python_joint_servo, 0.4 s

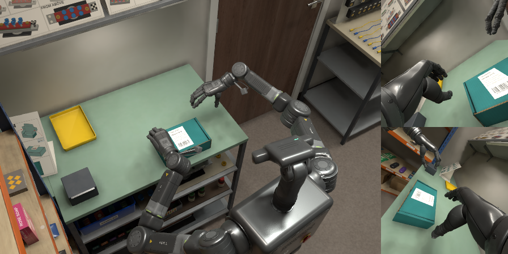R joints 75 34 -61 49 118 -72 -68, 620 -196 1051, 9 31 -95, 28 90 33, 96, tips 15 -12 123, 21 104 125, 4 106 125, -13 107 122, -28 104 102. L joints 46 27 -52 111 -2 -69 55, 571 76 1048, 57 -7 -82, -81 10 -57, 40, tips 15 -20 125, 21 -75 126, 4 -74 125, -12 -75 122, -28 -77 109. Torso joints 357. Base. Camera -277 552 2360, 50 -37 -78, -58 -81 2
right.servo_j([1.318, 0.598, -1.073, 0.860, 2.067, -1.250, -1.188])
right.gripper.move(0.096)
right.move_thumb(0.015, -0.012, 0.123)
right.move_index(0.021, 0.104, 0.125)
right.move_middle(0.004, 0.106, 0.125)
right.move_ring(-0.013, 0.107, 0.122)
right.move_little(-0.028, 0.104, 0.102)
left.servo_j([0.799, 0.477, -0.906, 1.943, -0.040, -1.201, 0.958])
left.gripper.move(0.040)
left.move_thumb(0.015, -0.020, 0.125)
left.move_index(0.021, -0.075, 0.126)
left.move_middle(0.004, -0.074, 0.125)
left.move_ring(-0.012, -0.075, 0.122)
left.move_little(-0.028, -0.077, 0.109)
torso.move(0.357)
base.move(0.000, 0.000, 0.000)

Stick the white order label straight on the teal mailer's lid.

finish()
